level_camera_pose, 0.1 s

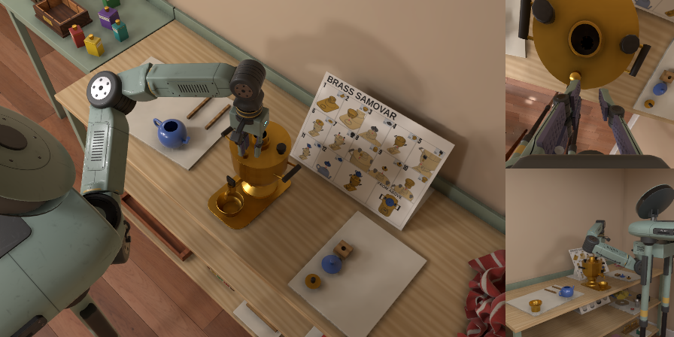R -15 1041 812, 1 100 0, 91 -1 -42, 27. Base. Camera 1311, -1 81 58, 100 1 0
R496760453501600500591499458027 B500500500

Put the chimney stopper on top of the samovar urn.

R503763442500600500592500462027
